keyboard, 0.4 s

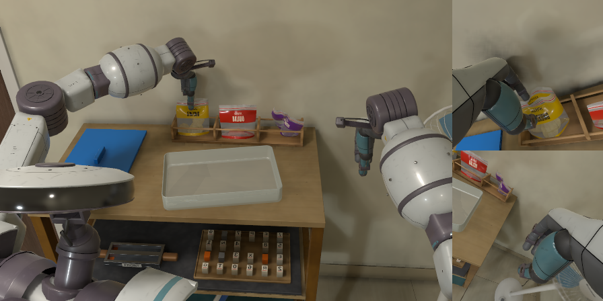R 319 719 945, 0 100 0, 18 0 98, 31, tips 22 32 153, 30 84 155, 6 83 154. L -159 810 1457, 1 100 -3, 13 -4 -99, 19, tips 21 -31 153, 23 -85 155, 9 -55 93. Camera 947, -2 58 82, 100 4 0

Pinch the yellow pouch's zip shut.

L> d4 f1 w3 k1 e5 x7 thumb 0 -4 1 index 1 7 0
